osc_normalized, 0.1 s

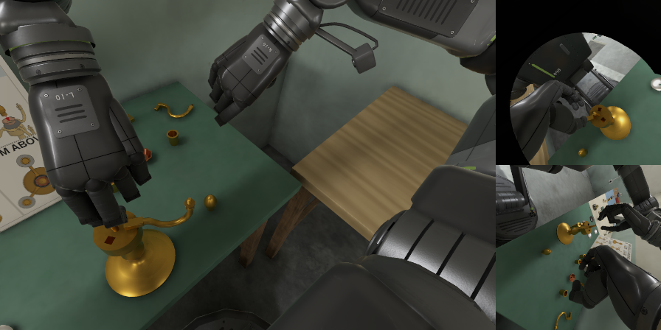R 388 -260 222, 42 0 -91, -25 96 -12, 13, tips 17 28 106, 17 67 107, 7 43 74, -10 40 66, -21 39 60. L 332 -33 230, 0 0 -100, 98 -19 0, 20, tips 15 -29 125, 23 -65 126, 6 -64 125, -10 -40 66, -21 -39 59. Base. Head -39 45. Camera 133 -52 500, 43 -44 -79, -62 -78 10

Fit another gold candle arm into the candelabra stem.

[0.000, 0.000, 0.000, 0.000, 0.000, 0.000, 0.73, 0.000, 0.000, 0.000, 0.000, 0.000, 0.000, 0.000, 0.000, 0.000, 0.000, 0.000, 0.000, 0.000, 0.000, 0.000, 0.000, 0.000, 0.000, 0.000, 0.000, 0.000, 0.58, 0.000, 0.000, 0.000, 0.000, 0.000, 0.000, 0.000, 0.000, 0.000, 0.000, 0.000, 0.000, 0.000, 0.000, 0.000, -0.033, -0.083, 0.090, 0.000, 0.000]
